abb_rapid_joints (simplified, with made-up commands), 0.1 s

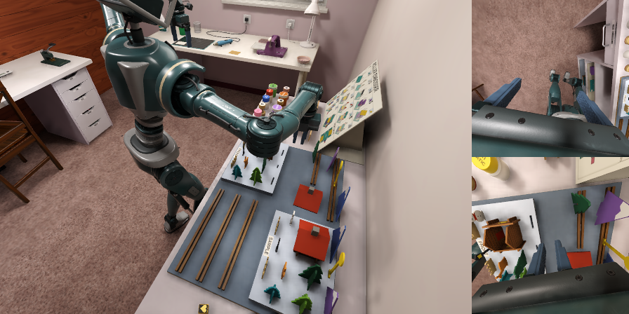R joints 102 92 -104 106 -91 88 -17, 356 -485 1007, -1 0 -100, 52 -85 0, 19. L joints -19 129 42 120 130 -86 49, 338 244 1201, 0 0 -100, 0 -100 0, 110. Torso joints 453. Base. Camera -295 -812 1601, 49 51 -71, 73 -69 0
T_ROB_R: MoveAbsJ [101.6,91.5,-103.9,105.7,-90.9,88.4,-17.4], v10, fine, tool0;
T_ROB_R: g_MoveTo 19.2;
T_ROB_L: MoveAbsJ [-18.6,129.3,42.1,119.9,130.4,-85.5,49.2], v10, fine, tool0;
T_ROB_L: g_MoveTo 110.0;
Set_torso [453.3];
Set_base [0.0,0.0,0.0];

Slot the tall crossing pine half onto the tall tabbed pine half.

T_ROB_R: MoveAbsJ [100.1,82.8,-104.6,92.0,-88.9,85.3,-25.2], v600, fine, tool0;
T_ROB_L: MoveAbsJ [-18.8,129.2,42.0,120.1,130.2,-85.3,49.3], v10, fine, tool0;
Set_torso [455.3];
